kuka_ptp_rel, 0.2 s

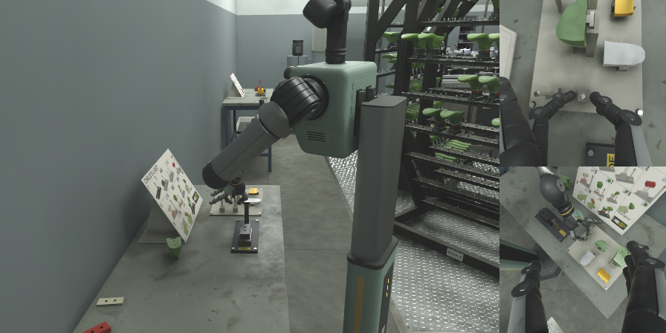R joints 95 77 -96 110 -59 27 141, 498 -285 332, 13 61 -78, 98 -20 1, 126, tips 0 -75 145, 23 74 147, 0 74 147, -23 74 147. L joints 44 12 -74 78 -41 -38 147, 539 -121 50, 31 -41 -86, -86 -50 -7, 20, tips 0 20 145, 23 -103 129, 0 -18 147, -23 -103 129. Torso joints 928. Base. Camera -428 1234 773, 52 -79 -32, -84 -54 -1

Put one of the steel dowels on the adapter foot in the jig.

L: PTP_REL {A1 0.03, A2 -0.04, A3 -0.03, A4 -0.21, A5 -0.03, A6 0.20, A7 -0.18}
L: GRIP(11.9)
L: SET_thumb({thumb_x 0.0, thumb_y -2.2, thumb_z 0.0})
L: SET_middle({middle_x 0.0, middle_y 1.9, middle_z 0.1})
